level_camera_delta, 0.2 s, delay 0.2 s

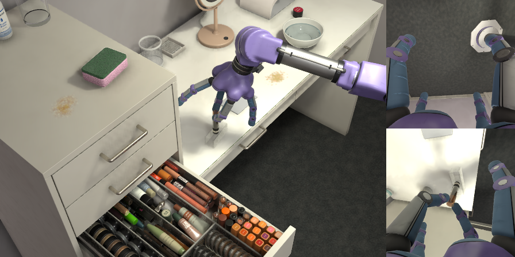R 29 1037 1049, -38 93 1, -3 0 -100, 15, tips 0 -17 179, 116 0 177, 0 18 178, -115 0 177. L 299 785 50, 0 100 0, 2 0 100, 195, tips 0 110 179, 110 0 179, 0 -110 179, -110 0 179. Camera 1099, -3 73 69, 100 4 0

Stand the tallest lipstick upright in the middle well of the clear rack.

R500522500500500500485t500508496i500500500m500489494r500500500 L500500500
